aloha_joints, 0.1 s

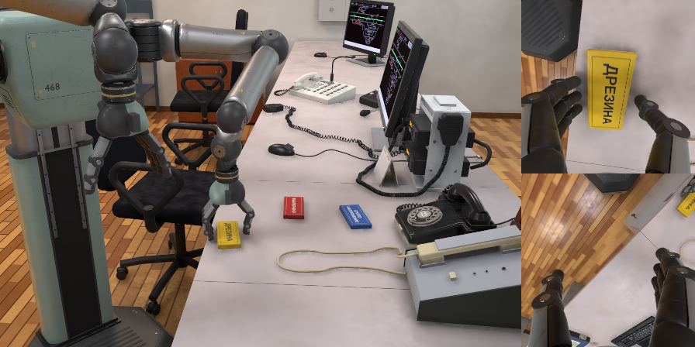R joints 127 16 -119 97 -69 33 78, 533 -77 299, 0 0 -100, 0 100 0, 126, tips 0 -75 145, 23 74 147, 0 74 147, -23 74 147. L joints 90 48 -120 116 -63 -12 30, 418 248 19, -1 1 -100, 58 82 0, 76, tips 0 48 145, 23 -46 147, 0 -46 147, -23 -46 147. Torso joints 712. Camera 1369 -477 666, -69 61 -38, 66 75 0
[1.573, 0.841, -2.089, 2.023, -1.107, -0.215, 0.518, 0.61, 0.000, 0.048, 0.145, 0.023, -0.046, 0.147, 0.000, -0.046, 0.147, -0.023, -0.046, 0.147, 2.210, 0.284, -2.071, 1.689, -1.203, 0.569, 1.355, 1.00, 0.000, -0.075, 0.145, 0.023, 0.074, 0.147, 0.000, 0.074, 0.147, -0.023, 0.074, 0.147, 0.712]

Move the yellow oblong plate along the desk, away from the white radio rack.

[1.574, 0.843, -2.089, 2.025, -1.107, -0.216, 0.517, 0.58, 0.000, 0.044, 0.145, 0.023, -0.043, 0.147, 0.000, -0.043, 0.147, -0.023, -0.043, 0.147, 2.210, 0.284, -2.071, 1.689, -1.203, 0.569, 1.355, 1.00, 0.000, -0.075, 0.145, 0.023, 0.074, 0.147, 0.000, 0.074, 0.147, -0.023, 0.074, 0.147, 0.712]
